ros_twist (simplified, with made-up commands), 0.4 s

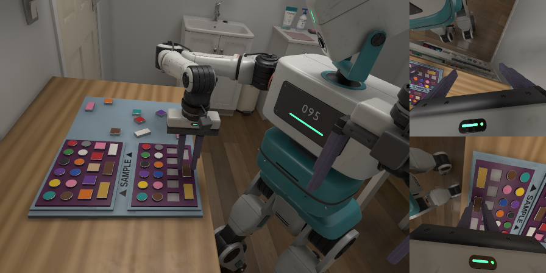R 347 -175 50, 0 0 -100, 89 -45 0, 28. L 320 220 264, 0 0 -100, 0 100 0, 128. Base. Camera 690 287 562, -53 -62 -58, -82 55 15

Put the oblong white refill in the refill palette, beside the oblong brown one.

right_twist: {linear: {x: 0.027, y: -0.165, z: 0.031}, angular: {x: 0.00, y: -0.01, z: 0.46}}
right_gripper: {position: 0.060}
left_twist: {linear: {x: 0.000, y: 0.000, z: 0.000}, angular: {x: 0.00, y: 0.00, z: 0.00}}
left_gripper: {position: 0.128}
cmd_vel: {linear: {x: 0.000, y: 0.000}, angular: {z: 0.000}}
